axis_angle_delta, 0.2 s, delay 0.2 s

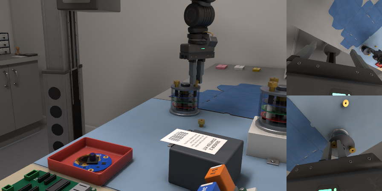R 524 -345 937, 0 0 -100, -74 -67 0, 18. L 626 91 1248, 0 0 -100, 0 -100 0, 110. Base. Camera 515 -1281 1130, -17 95 -26, 98 18 1

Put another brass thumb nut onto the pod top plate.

right position: -0.1 0.1 -0.1; rotation: 0.00 0.00 -1.00 56.6; gripper: 1.3
left position: 0.0 0.0 0.0
